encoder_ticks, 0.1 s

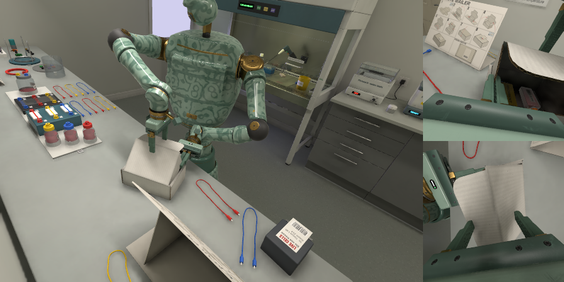R joints 112 4 -120 82 133 -77 -1, 485 1 180, 0 0 -100, 100 3 0, 89. L joints 62 26 -114 110 9 -120 154, 476 98 100, 98 3 -18, 3 -100 1, 2. Torso joints 351. Base. Camera 1133 383 705, -81 -21 -55, -33 93 13
3320,2091,685,2979,3561,1170,2040,89,2757,2342,755,3303,2155,685,3796,2,351,0,0,2048

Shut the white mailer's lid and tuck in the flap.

3268,2069,693,2885,3617,1115,1988,94,2757,2342,754,3303,2150,685,3799,4,351,0,0,2048
